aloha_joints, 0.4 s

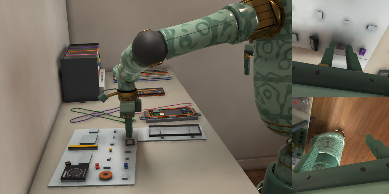R joints 102 61 -109 128 -126 91 -139, 379 -254 890, -1 0 -100, 0 -100 0, 110. L joints 71 74 -90 101 98 -77 100, 419 430 788, 1 0 -100, 75 -66 0, 27. Torso joints 295. Base. Camera -504 1121 1285, 73 -61 -31, -65 -76 -3
[1.244, 1.289, -1.566, 1.756, 1.714, -1.350, 1.753, 0.24, 1.778, 1.067, -1.910, 2.240, -2.197, 1.587, -2.426, 1.00, 0.295, 0.000, 0.000, 0.000]

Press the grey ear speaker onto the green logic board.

[1.253, 1.288, -1.562, 1.762, 1.724, -1.368, 1.763, 0.10, 1.778, 1.068, -1.910, 2.240, -2.197, 1.587, -2.426, 1.00, 0.295, 0.000, 0.000, 0.000]
